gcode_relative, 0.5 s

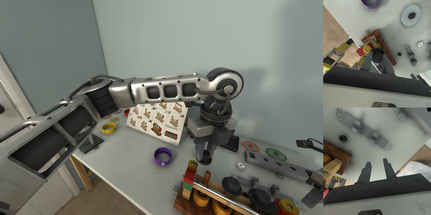R 398 -359 102, 0 0 -100, 51 -86 0, 35. L 380 -40 214, 0 0 -100, 51 -86 0, 27. Base. Camera 129 23 477, 87 23 -44, 26 -97 0

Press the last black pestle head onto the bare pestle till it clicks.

T2 G91 G1 X-9.5 Y-6.1 Z-2.7 A0.0 B0.0 C0.0 S0.2
